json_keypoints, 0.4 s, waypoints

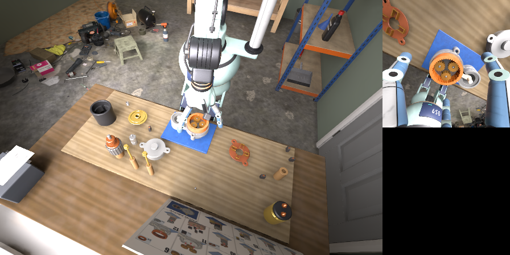R 390 105 921, 1 1 -100, 1 -100 -1, 142, tips 0 -81 147, 70 41 147, -70 40 147. Base. Camera 782 206 1438, -54 -17 -82, -36 93 4
{"arm": {"points": [389.4, 103.1, 1041.1, 389.4, 185.9, 922.2, 390.8, 23.8, 920.0], "thumb": [0.0, -80.9, 146.9], "index": [70.3, 41.0, 146.8], "middle": [-70.0, 40.3, 146.8]}, "base": [0.0, 0.0, 0.000]}

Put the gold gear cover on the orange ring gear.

{"arm": {"points": [390.6, 90.2, 1047.2, 390.7, 163.0, 928.2, 391.9, 20.8, 926.3], "thumb": [0.0, -68.9, 146.6], "index": [60.4, 35.1, 146.8], "middle": [-60.1, 34.4, 146.7]}, "base": [0.4, 0.0, 0.000]}
